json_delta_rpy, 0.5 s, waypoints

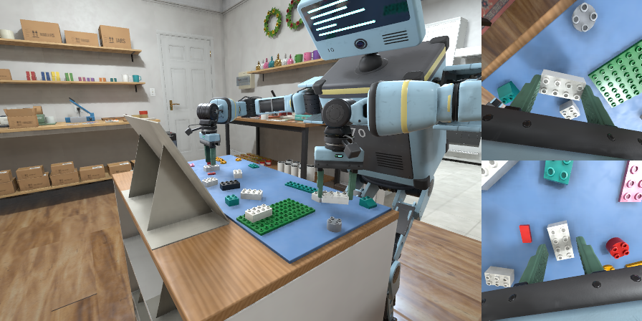R 499 -472 51, 0 -1 -100, -13 -99 1, 45. L 458 92 59, 0 0 -100, 60 -80 0, 62. Base. Camera 1013 414 304, -59 -77 -24, -79 61 -2

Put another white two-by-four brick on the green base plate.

{"right": {"position": {"x": 0.1, "y": -0.1, "z": -0.2}}, "left": {"position": {"x": 104.6, "y": -37.0, "z": 18.5}, "rotation": {"roll": 0.2, "pitch": -0.5, "yaw": 32.0}, "grip": 0.48}}
